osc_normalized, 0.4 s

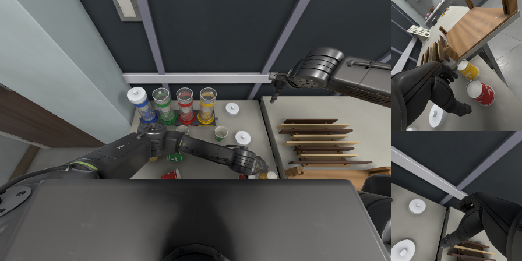R 478 -303 264, 0 0 -100, 95 -30 0, 74, tips 13 -4 105, 17 83 105, 3 83 105, -11 84 102, -23 83 88. L 209 -238 82, 0 0 -100, -11 99 0, 63, tips 13 -2 104, 18 -77 105, 3 -78 105, -10 -77 103, -23 -78 91. Base. Head 0 63. Camera 116 -3 648, 45 0 -89, 0 -100 0

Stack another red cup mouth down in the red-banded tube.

[0.000, 0.001, 0.000, 0.000, 0.000, 0.000, -0.85, 0.000, 0.000, 0.000, 0.000, 0.000, 0.000, 0.000, 0.000, 0.000, 0.000, 0.000, 0.000, 0.000, 0.000, 0.000, -0.055, -0.039, -0.060, 0.000, 0.000, 0.000, -0.56, 0.000, 0.000, 0.000, 0.000, 0.000, 0.000, 0.000, 0.000, 0.000, 0.000, 0.000, 0.000, 0.000, 0.000, 0.000, 0.000, 0.000, 0.000, 0.000, 0.000]
